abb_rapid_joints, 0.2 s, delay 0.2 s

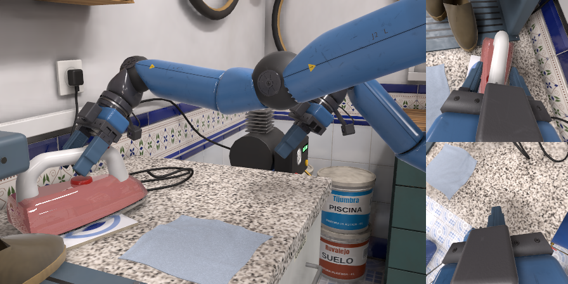R joints -18 0 137 15 -97 -15, 463 -33 966, 51 43 -74, 64 -77 0, 0. L joints -8 60 36 -44 -86 77, 783 275 982, 25 66 -71, 94 -35 0, 62. Torso joints 623. Camera 205 874 1208, 42 -88 -23, -91 -42 -1
T_ROB_R: MoveAbsJ [-17.9,0.3,136.9,14.7,-97.1,-14.8], vmax, fine, tool0;
T_ROB_R: g_MoveTo 0.0;
T_ROB_L: MoveAbsJ [-7.8,60.4,36.3,-43.7,-85.9,76.6], vmax, fine, tool0;
T_ROB_L: g_MoveTo 61.5;
Set_torso [623.3];

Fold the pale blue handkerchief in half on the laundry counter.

T_ROB_R: MoveAbsJ [-17.8,0.3,136.7,14.8,-96.9,-14.9], vmax, fine, tool0;
T_ROB_R: g_MoveTo 0.3;
T_ROB_L: MoveAbsJ [-7.7,60.3,36.4,-43.7,-85.9,76.6], vmax, fine, tool0;
Set_torso [664.9];
